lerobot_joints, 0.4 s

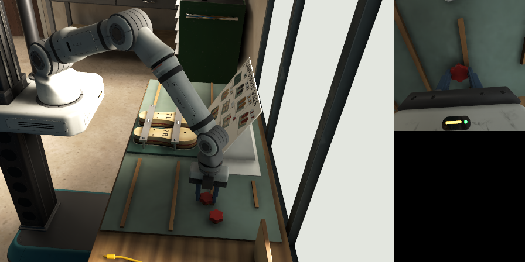R joints 30 59 77 0 44 -117, 617 -323 34, 0 1 -100, 100 -7 0, 40. Torso joints 536. Base. Camera 578 -1077 811, -1 82 -57, 100 5 6
{"j1.pos": 30.2, "j2.pos": 59.1, "j3.pos": 77.2, "j4.pos": 0.3, "j5.pos": 44.1, "j6.pos": -116.6, "grip.pos": 36, "t1.pos": 535.9, "forward.pos": 0.0, "left.pos": 0.0, "turn_left.pos": 0.0}

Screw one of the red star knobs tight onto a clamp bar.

{"j1.pos": 29.4, "j2.pos": 50.2, "j3.pos": 82.8, "j4.pos": 0.3, "j5.pos": 47.2, "j6.pos": -118.8, "grip.pos": 28, "t1.pos": 536.0, "forward.pos": 0.0, "left.pos": 0.0, "turn_left.pos": 0.0}
